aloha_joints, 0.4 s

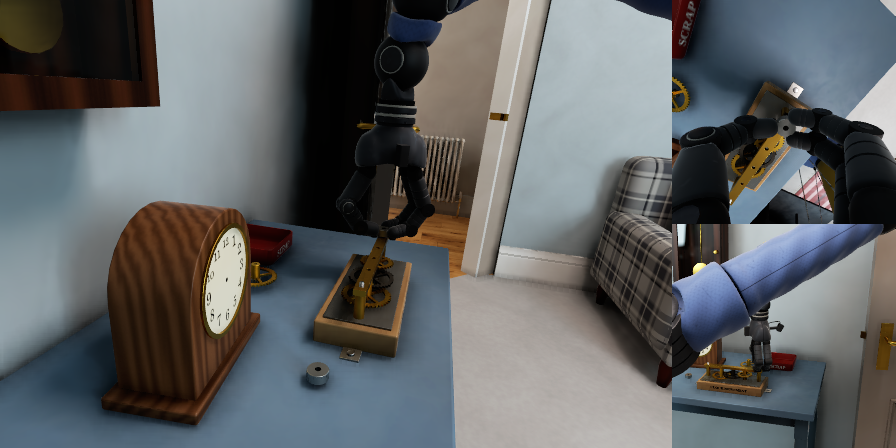R joints 125 38 -126 126 -64 14 -46, 617 -192 81, 0 0 -100, -78 -63 0, 9, tips 0 -18 158, 15 14 159, -15 14 159. Torso joints 539. Base. Camera 443 401 299, 38 -87 -32, -91 -42 7
[2.179, 0.660, -2.196, 2.207, -1.121, 0.240, -0.801, 0.06, 0.000, -0.018, 0.158, 0.015, 0.014, 0.159, -0.015, 0.014, 0.159, 0.539, 0.000, 0.000, 0.000]

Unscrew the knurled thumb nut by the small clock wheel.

[2.205, 0.646, -2.232, 2.210, -1.085, 0.249, -1.579, 0.00, 0.000, -0.007, 0.152, 0.015, 0.005, 0.155, -0.015, 0.005, 0.155, 0.539, 0.000, 0.000, 0.000]
